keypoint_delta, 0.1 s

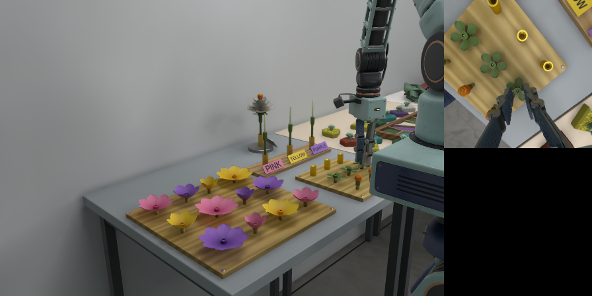R 398 438 1173, 0 100 -1, -26 1 96, 23. Base. Camera 475, -1 32 95, 100 4 0

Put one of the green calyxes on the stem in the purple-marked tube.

R500500500 B500500500
